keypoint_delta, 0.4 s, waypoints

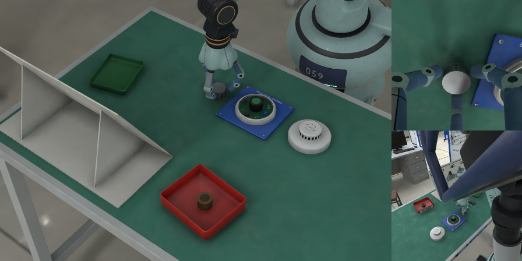R 29 1143 1259, 1 100 0, 54 0 -84, 47, tips 0 -32 146, 27 16 146, -27 16 146. Base. Camera 1172, -2 72 69, 100 3 0

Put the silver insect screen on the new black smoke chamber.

R500505500503499496498499504t500500501i500500501m499500501 B500500500
